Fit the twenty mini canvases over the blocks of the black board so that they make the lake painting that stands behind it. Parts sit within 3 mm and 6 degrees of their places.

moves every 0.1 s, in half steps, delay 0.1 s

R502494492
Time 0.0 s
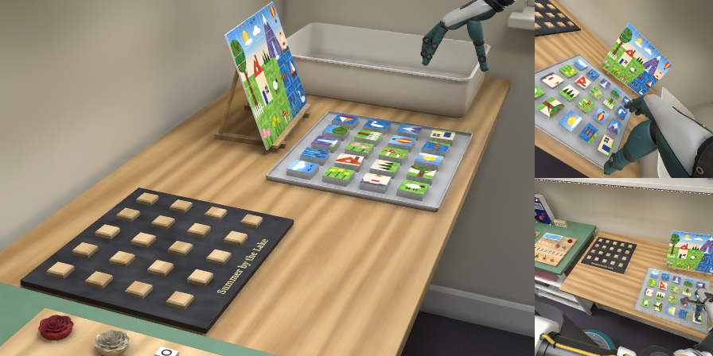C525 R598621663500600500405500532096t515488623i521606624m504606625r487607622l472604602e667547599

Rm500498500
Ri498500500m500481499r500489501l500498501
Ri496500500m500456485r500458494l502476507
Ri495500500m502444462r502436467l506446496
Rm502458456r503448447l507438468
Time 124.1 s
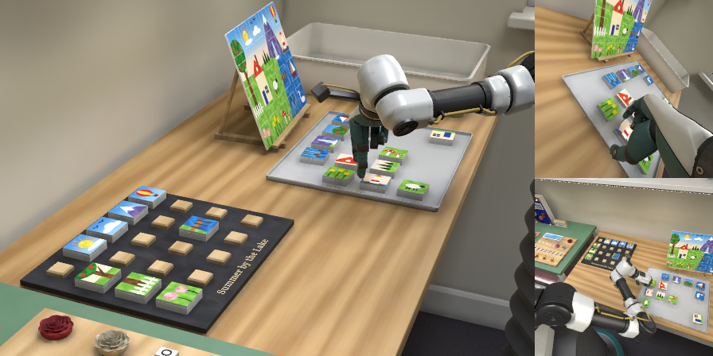C525 R547655609501600500505500600036t515512624i515582626m506544574r490540566l479539560e625606594

R543522527500548502500
R527520517500532500500
R513512505500516500500
R504504499
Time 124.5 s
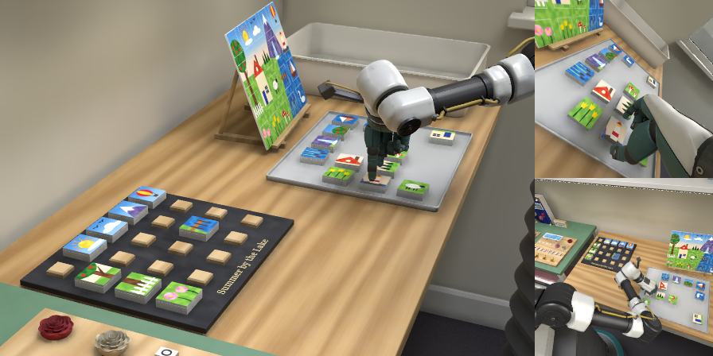C525 R555659614500600500535500594036t515512624i515582626m506544574r490540566l479539560e626601599

R500500498
hold
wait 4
R497498497
hold
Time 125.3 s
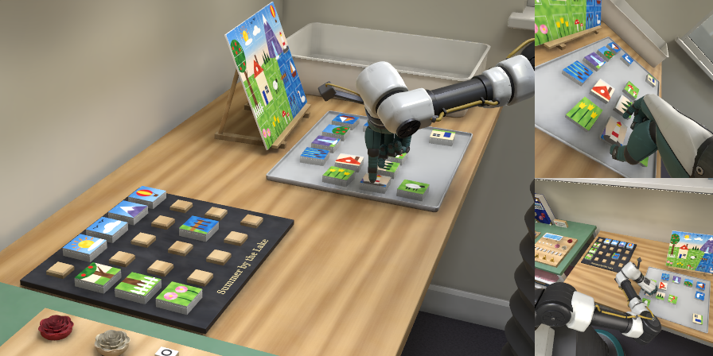C525 R555660614500600500536500593036t515512624i515582626m506544574r490540566l479539560e626602599

hold
hold
R498506500502502500500
R496516499
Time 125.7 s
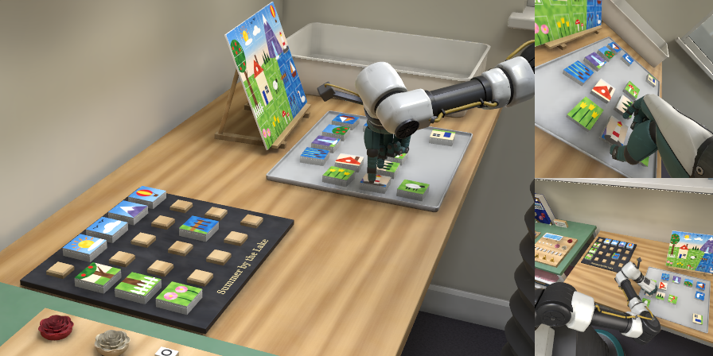C525 R555660614500600500536500593036t515512624i515582626m506544574r490540566l479539560e626602598

R497524497
R499526498t500505500i500495500
R500520498
Rt500505500i500495500
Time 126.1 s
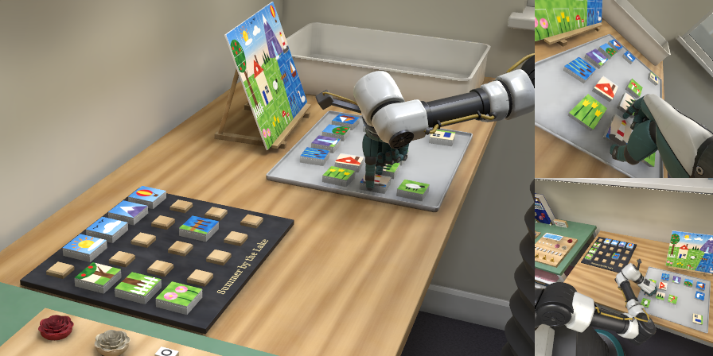C525 R554665614500600500536500593035t515513624i515581626m506544574r490540566l479539560e626608593

Rt500505500i500495500
Rt501515498i502485498m500500497r500500498l500500498
Rt502524495i503476494r500500497
Rt501521496i502479495m500500497l501500497
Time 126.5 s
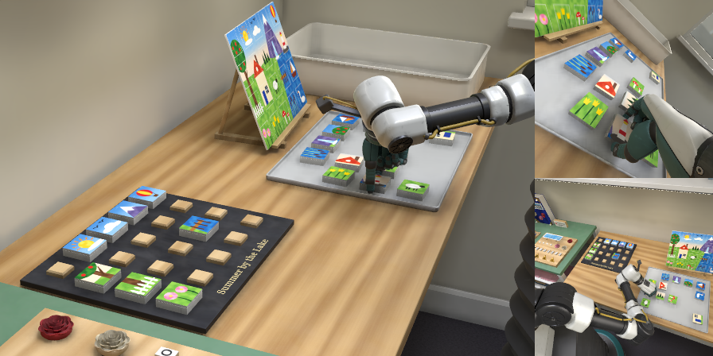C525 R554666614500600500536500593029t515517624i515577626m506544573r490540565l479539559e626608592

Rt501519496i502481496m500500497r500500497
R499492498500500498500t501515498i501486498m500500497r500500497l501501497
R499484498t501513498i502489498m500500497
R499472498t501511499i501490499m500500497r499500497l500500498
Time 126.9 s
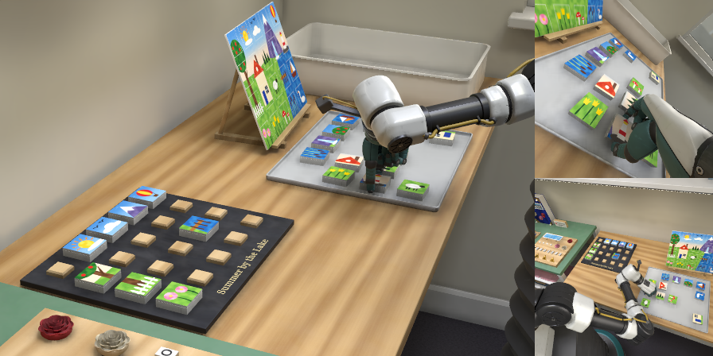C525 R554665614500600500536500593028t515517624i515576625m506544569r491540561l479540555e626608592

R500464498t501509499i501491499m500500497l500500498
R493458494500496500500i500492499m500500497r500501497l500500498
R480456491500488500500t500508499r500501498l500501498
R453462482500478500500m500501498
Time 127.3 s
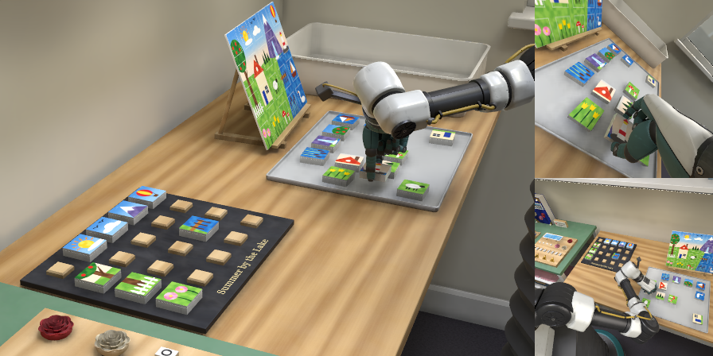C525 R554659614500600501535499594029t515517624i515577625m506544565r490541558l479540553e625604597

R424476473500464500500i501492499m500501499r499502499l500501499
R401490466500454500500r500501500
R382496459500444500500m500500501
R375498457502440500500
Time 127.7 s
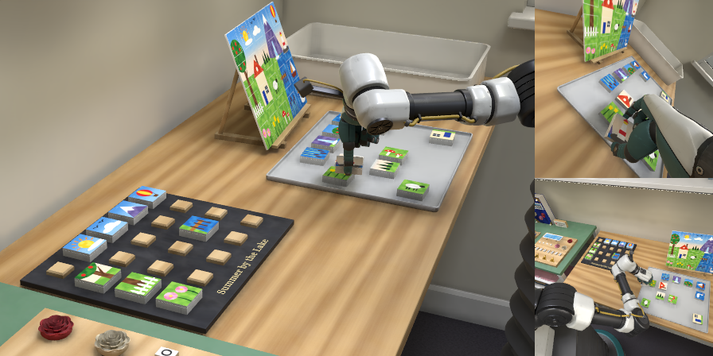C525 R538655608500600500509500600029t515516624i515577625m506545564r490542557l478541552e618611589

R371500456502436500500
R369498456502434500500
R369498454500434502500
R369498454500436502500
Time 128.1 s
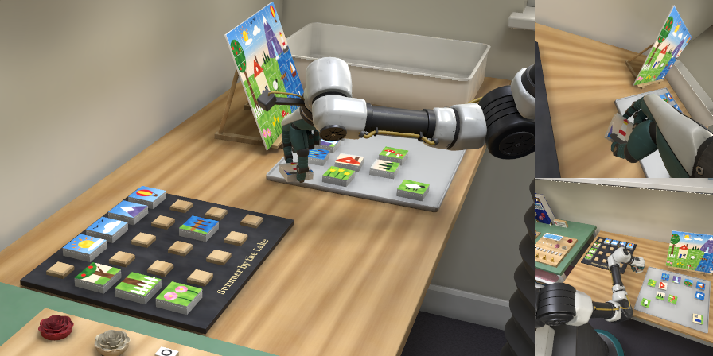C525 R512655599501600500465500594029t515516624i515577625m506545565r490542557l478541552e602619572

R371498456500436502500
R373498457501436502500
R375498457501438502500
R384500459500442502500
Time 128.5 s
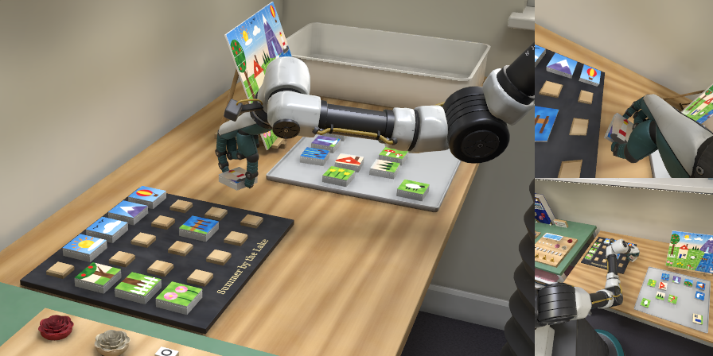C525 R486655590501600501428500569029t515516624i515577625m506545565r490542557l478541552e585617562

R400504463500450502500
R422508473500460502500
R447512479500472502500
R470510489500484502500
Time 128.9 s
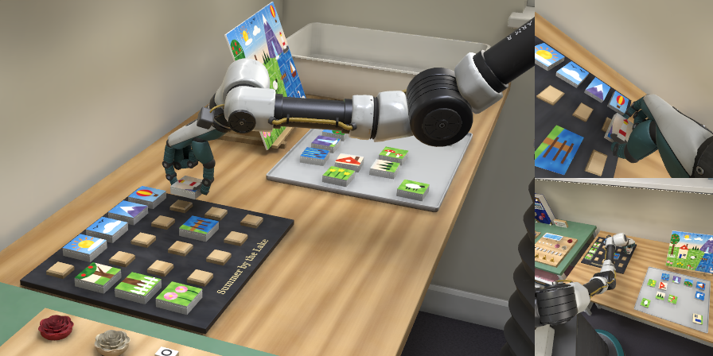C525 R466657583501600501410501543029t515517624i515577625m506545565r490542557l478541552e568607554

R489506493500492502500
R499500498
hold
hold
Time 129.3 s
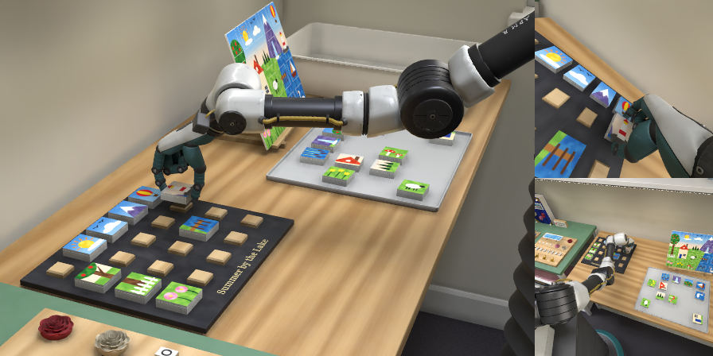C525 R463658582501600500407500538029t515517624i515577625m506545565r490542557l478541552e564603553

hold
hold
hold
R504494499
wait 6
R505504497
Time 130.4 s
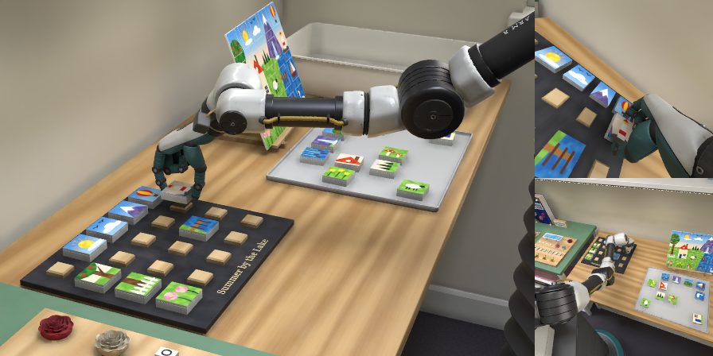C525 R464658582500600500407500538029t515517624i515577625m506545565r490542557l478541552e564603553

R505512495
R505520495500502500500
R505522497t501506499i501494499
R503516497t500502500i500498500
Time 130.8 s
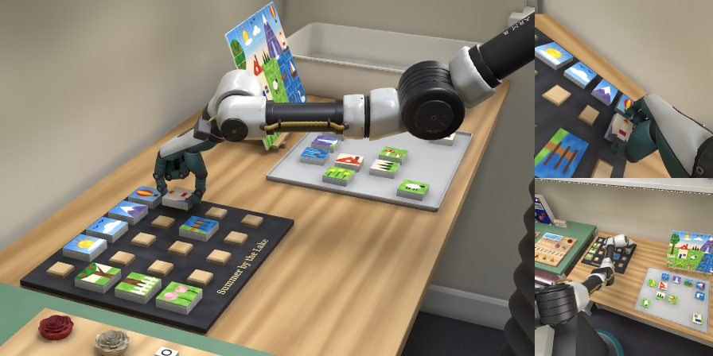C525 R464662582500600500408500539029t515516624i515577625m506545565r490542557l478541552e564604553

R503508497t500499500i500501500
R502500499t500497500i500503500
hold
hold
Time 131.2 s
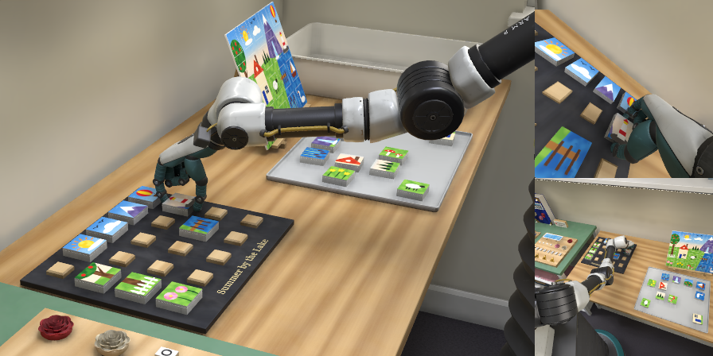C525 R464664582500600500408500539033t515514624i515579625m506545565r490542557l478541552e563603552

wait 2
R502486499
R502476499
R502464499m500499503r500500502l500499502
R506460501t500498500i500502500m500499505l501498503
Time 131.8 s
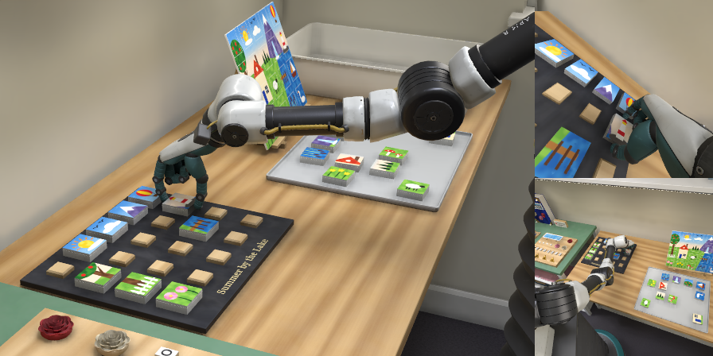C525 R464662582500600500408500539034t515513624i515580625m506545565r490542557l478541552e564604552

R518460513498508501500m500499507r500498506l500498505
R532466530496518501500t500499500i500501500m500500506r500499505
R552478556495532503500m500500504r500500504l500500503
R570490575493542504500r500500502
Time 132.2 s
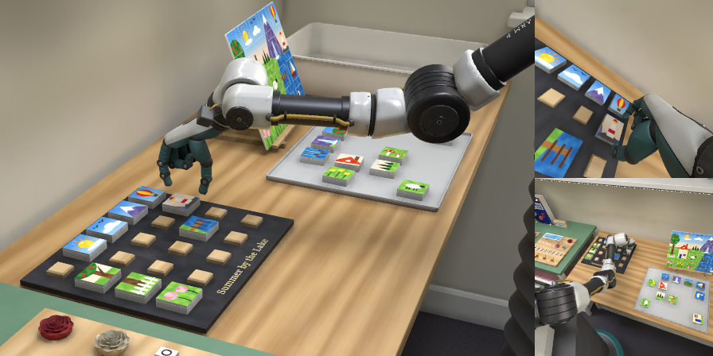C525 R467655585500600499410500544036t515512624i515582625m506543572r490540562l478539557e568606556

R589498592492552506500m500500501r500500502l501500502
R595496599492556506500
R600496605494560507500r500500502
R598496604494560509500l500500501
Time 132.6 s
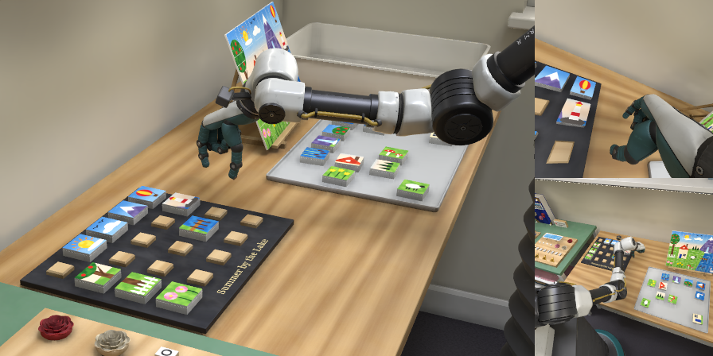C525 R483655603495600495430500571036t515512624i515582625m506543574r490541565l479539559e582612569

R597496602494560509500
R597496600496558509500
R600496603498560510500
R599498600498560510500
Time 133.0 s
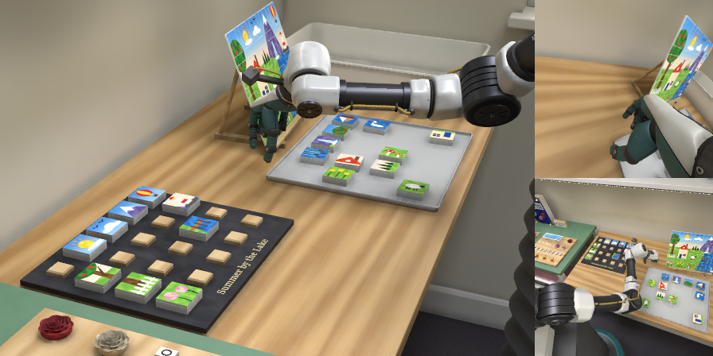C525 R502655625486599495465500594036t515512624i515582625m506543574r490541566l479539560e597609586

R597496600499560512500
R595498599500560510500
R589504592502556509500
R579512581502550509500
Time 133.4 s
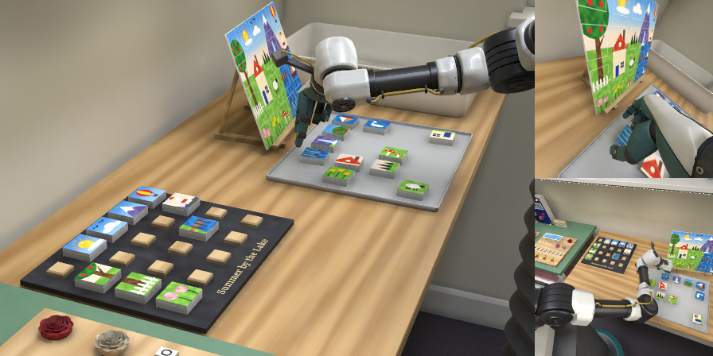C525 R521655646477597501507500600036t515512624i515582625m506543574r490541566l479539560e609599600

R563520563502538507500
R545522544501528504500
R525516523501516502500
R510506509
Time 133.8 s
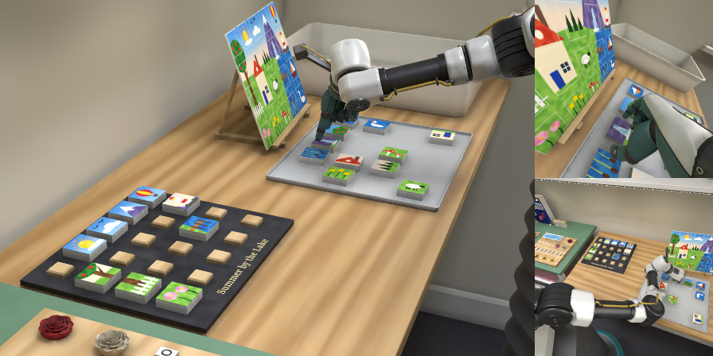C525 R534659661474596509534501594036t515512624i515582625m506543574r490541566l479539560e612595603

hold
hold
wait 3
R499496496
hold
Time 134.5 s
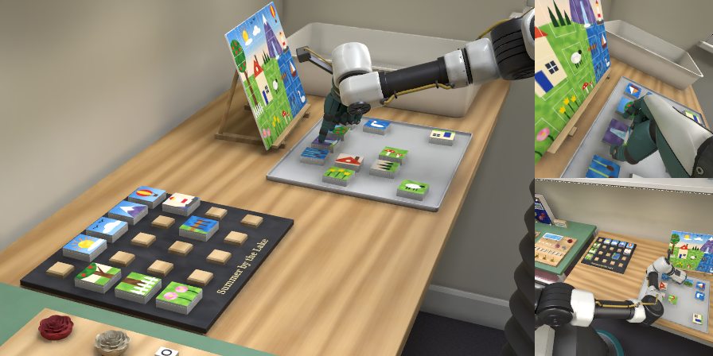C525 R535660662474596510537500593036t515512624i515582625m506543574r490541566l479539560e612596602

hold
R500496498
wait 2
R500504498500502498500
R500514498
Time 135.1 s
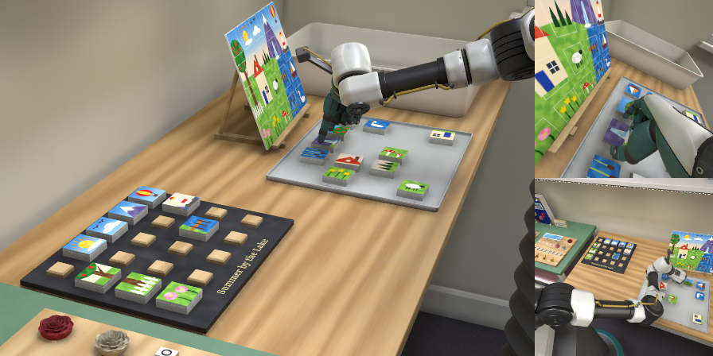C525 R535660662474596510537500593036t515512624i515582625m506543574r490541566l479539560e612596602

R501522496
R500524498t500505500i500495500
R500516498
R500506498i500495500
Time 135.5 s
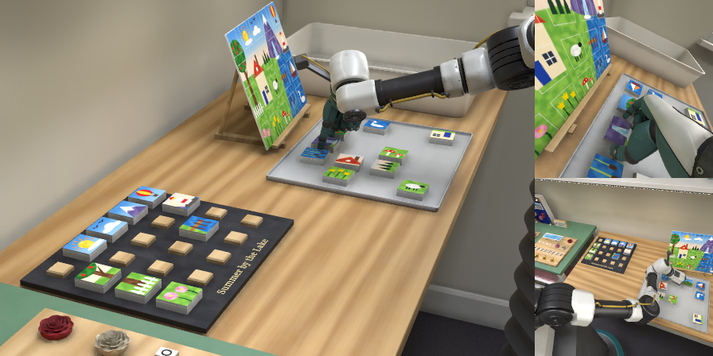C525 R535665662475596510538500593034t515513624i515581625m506543574r490541566l479539560e610600599

Rt500504500i500495500
Rt501514498i501486498m500500498r500500497l500500498
Rt502524495i503477495m500500497l501500497
Rt501523495i502479495m500500497
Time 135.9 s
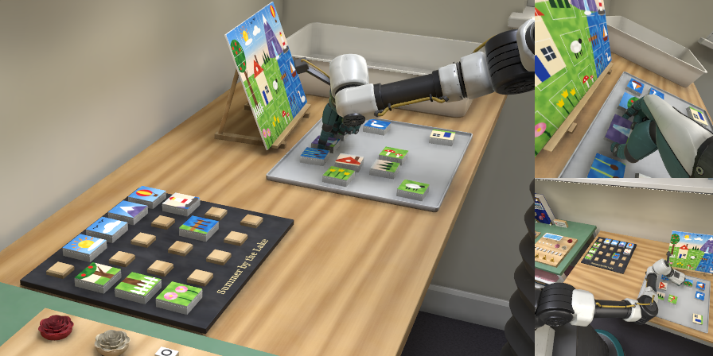C525 R535666662475596511538500593029t515516624i515576625m506543573r490541565l479539559e609601598

Rt501520496i502480496m500500497r500500497l501501497
R500492498t501515497i501484497m500500497
R500482498t500513498i501487498m500500497r499500497l500500498
R500470498t500511499i501489499m500500497r499500497l500500498
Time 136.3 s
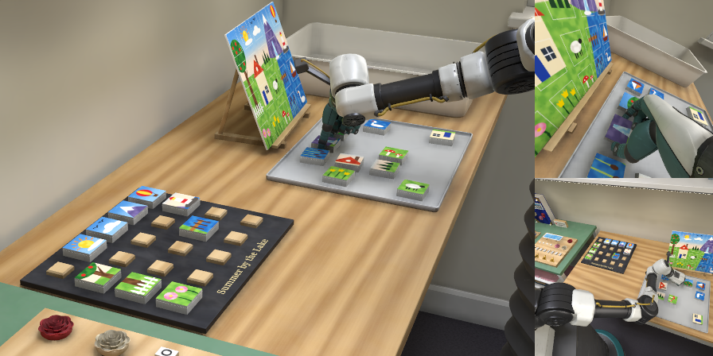C525 R535665662475596511538500593028t515517624i515576625m506544569r491541562l479540555e609601598

R501462496t500510499i501491499m500500497l500500498
R499456494500502500500t501509499i501491499m500500497r500501497l500501498
R493452488500508500500t501508499i501492499m500500497l500501498
R483458477500516500500t501507499i501493499m500501498
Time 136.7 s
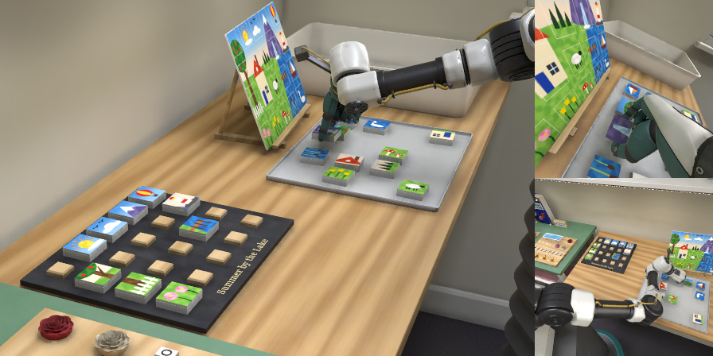C525 R534658662475596511539500592029t515516624i515577626m506544565r490541558l479540553e611596602

R473470467500526500500m500501500r500501500l500501500
R465484457500534500500t500506499l500500501
R457492450500540500500t500509499i500491499
R456498446500542500500t501511499i501490499r500501499l500500499
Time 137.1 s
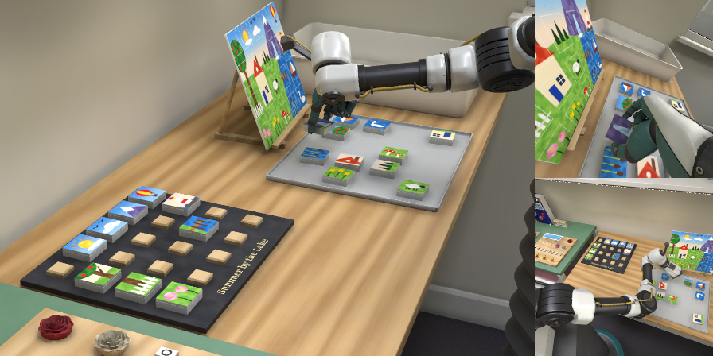C525 R529653655477596516556500583030t515516624i515577625m506545565r490542558l478541553e604600597

R457498448500540500500t501512499i501489499m500500499
R464496454500534498500t501511499r500501498
R473496467500526498500t501510499i501490499m500500498
R485496478500516500500t500508499i500491499
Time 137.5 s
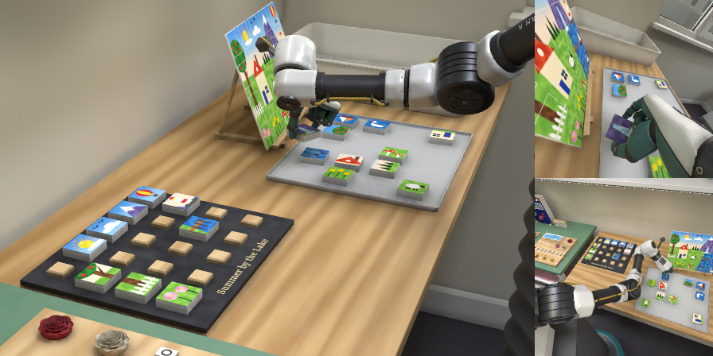C525 R521654646482596521575500566029t515517624i515577626m506545564r490543557l478541552e584604583

R497496489502508500500t500507499i500493499m500500501
Rt500506499i500494499r500499501l501500501
R502496499t501505499m500500503r500499502l501500502
Ri501495499r500499503
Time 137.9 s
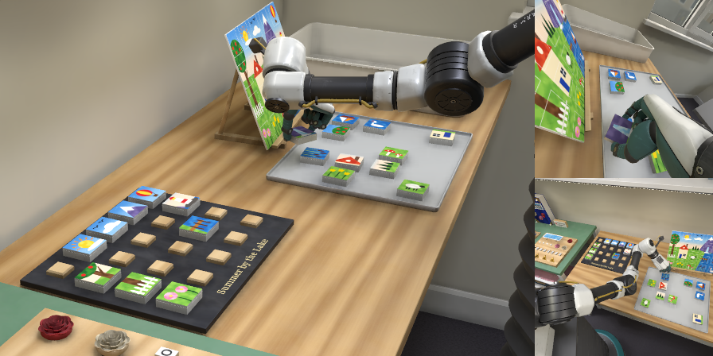C525 R519654644484596522579499561030t515516624i515577626m506545564r490542557l478541552e579603579

Rt501507499i501493499
Rt500510499i501491499r499500500
Rt500513498i501488498m500500499r500501498l500500499
Ri501487498m500500498l500500498
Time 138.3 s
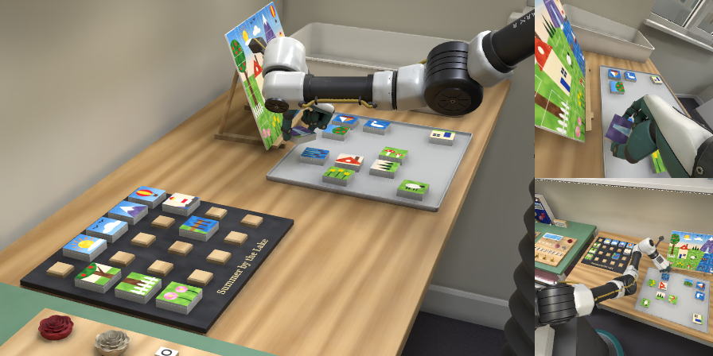C525 R519654644484596522579499562029t515516624i515577625m506545566r490542559l479541553e578603579

R504494499r500501498
Rt501512499m500500498l500501499
Ri501489499
hold
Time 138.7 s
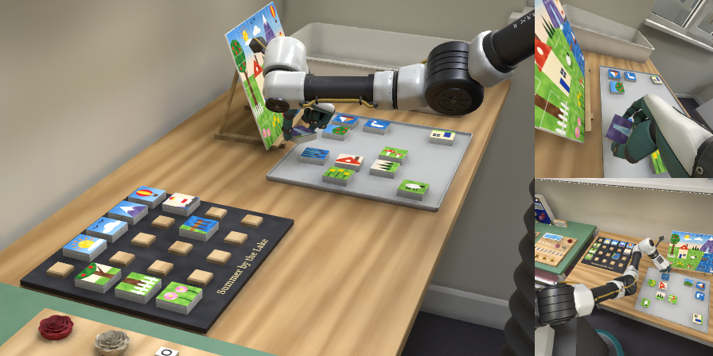C525 R519654644484596522579499562029t515516624i515576625m506545564r490543557l478542551e579603579

Rt500510499i501490499r500500499
Rt500508499i501490499
Rt500506499i501492499 B500500501
Ri501493499m500500501r500500501l501499501 B500500508
Rt500506499i501494499m500500502r500499502 B500500520
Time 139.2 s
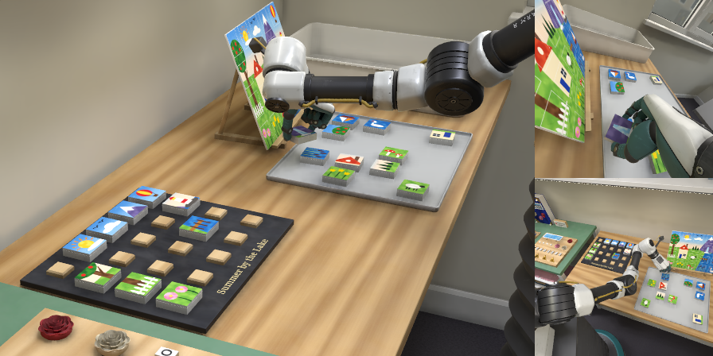C525 R519654644484596522579499562030t515516624i515577626m506545563r490543556l478542551e579603579

R503496497m500500503l501499502 B500500535
Rt501509499i501491499m500500501 B500499549
Rt501511499i501489499r500500499l500500499 B499499561
Rt501513498i501488498m500500498r500501498 B499499569
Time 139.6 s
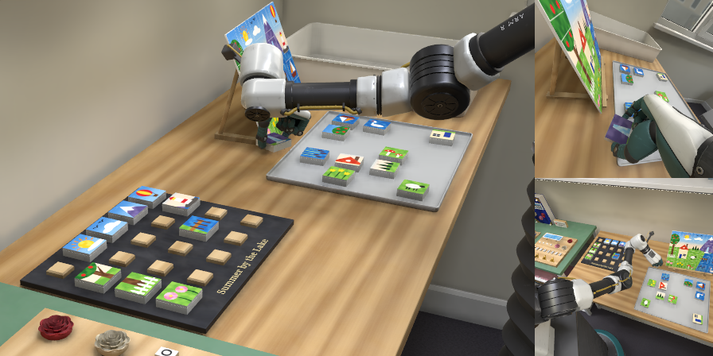C525 R503654630481596520571499570030t515516624i515577625m506545565r490542558l479541553e571603574

B499500573
Rt501511499i501489499l500501499 B500500575
Rt501510499i501490499m500500499 B500500574
B500499568
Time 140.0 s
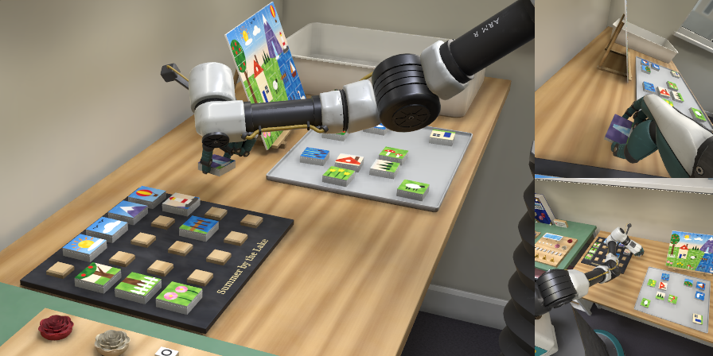C525 R476654599477596516554499584029t515517624i515577626m506545564r490543556l478542551e555603559

Rt501509499i501491499 B499499559
Rt500508499i500492499 B499500549
Rt500507499i500493499m500500501l501500501 B500500537
Rr500500501l501499501 B500500522
